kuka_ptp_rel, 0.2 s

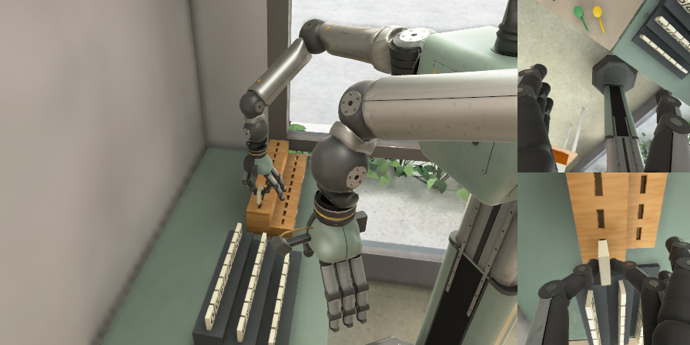R joints 76 77 -107 101 -61 -9 -39, 395 -476 947, -2 -1 -100, -88 47 2, 6, tips 0 -12 144, 23 79 145, 0 12 146, -23 79 145. L joints 135 30 -127 116 -64 29 -100, 478 164 1250, 0 0 -100, 0 -100 0, 126, tips 0 76 145, 23 -74 147, 0 -74 147, -23 -74 147. Torso joints 923. Base. Camera 712 567 1796, -24 -78 -58, -95 31 -2

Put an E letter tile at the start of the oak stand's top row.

R: PTP_REL {A1 -0.93, A2 -0.55, A3 -0.24, A4 -0.66, A5 1.16, A6 -0.20, A7 -0.18}
R: GRIP(0.0)
L: PTP_REL {A1 0.06, A2 0.06, A3 0.03, A4 0.13, A5 -0.01, A6 -0.02, A7 0.08}
